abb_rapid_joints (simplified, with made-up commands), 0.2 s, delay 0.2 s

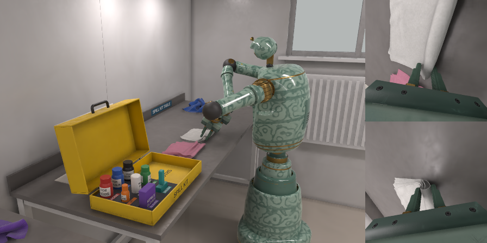R joints 117 -13 -124 111 -133 75 21, 388 59 29, 44 0 -90, -90 1 -44, 26. L joints 83 60 -101 142 67 -96 29, 392 222 28, 44 1 -90, -90 -1 -44, 25. Torso joints 289. Base. Camera -252 1864 667, 41 -86 -30, -90 -43 -1
T_ROB_R: MoveAbsJ [117.1,-12.6,-124.1,111.5,-132.7,75.4,21.2], v10, fine, tool0;
T_ROB_R: g_MoveTo 26.3;
T_ROB_L: MoveAbsJ [82.7,60.4,-101.3,142.3,67.2,-96.5,28.8], v10, fine, tool0;
T_ROB_L: g_MoveTo 25.5;
Set_torso [289.0];
Set_base [0.0,0.0,0.0];

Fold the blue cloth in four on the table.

T_ROB_R: MoveAbsJ [117.9,-9.1,-120.3,112.0,-125.7,74.2,15.5], v80, fine, tool0;
T_ROB_L: MoveAbsJ [86.9,60.7,-99.7,143.1,78.1,-98.3,27.8], v100, fine, tool0;
T_ROB_L: g_MoveTo 28.5;
Set_base [0.1,0.0,0.0];
